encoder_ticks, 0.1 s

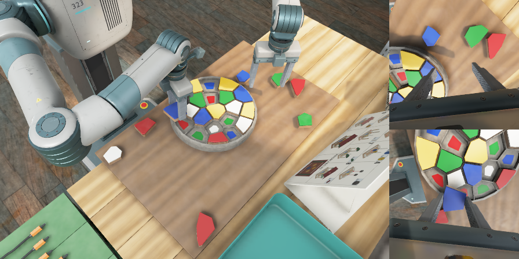R joints 91 17 -87 116 -87 93 25, 473 3 102, -1 -1 -100, 96 -28 -1, 58. L joints 90 49 -87 101 91 -94 9, 611 295 102, -1 0 -100, 69 73 -1, 96. Torso joints 673. Base. Camera 917 -364 879, -38 38 -84, 71 70 0
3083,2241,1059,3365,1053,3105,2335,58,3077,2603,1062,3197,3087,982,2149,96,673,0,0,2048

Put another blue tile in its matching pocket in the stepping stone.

3083,2147,1054,3304,1045,3098,2465,48,3071,2621,1066,3130,3075,983,2365,96,675,0,0,2048
